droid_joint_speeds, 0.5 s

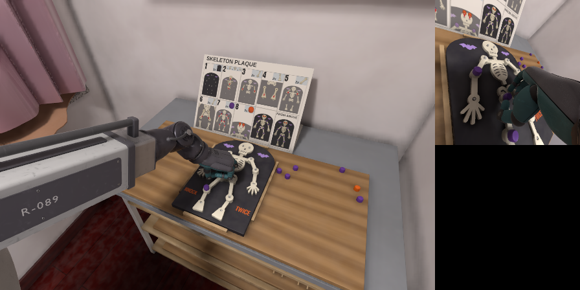R joints -12 69 41 -34 -45 60, 630 56 806, -1 -1 -100, 87 -49 0, 8, tips 18 29 104, 17 69 107, 6 36 87, -9 31 78, -18 32 70. Torso joints 691. Base. Camera 297 -323 1382, 49 57 -66, 72 -69 -6

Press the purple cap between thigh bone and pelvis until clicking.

[0.00, -0.01, 0.003, 0.00, 0.01, 0.01, 0.96, 0.000, 0.003, 0.000, 0.000, -0.010, -0.002, 0.000, 0.000, 0.000, 0.000, 0.000, 0.000, 0.000, 0.000, 0.000, 0.000, 0.000, 0.000, 0.000]
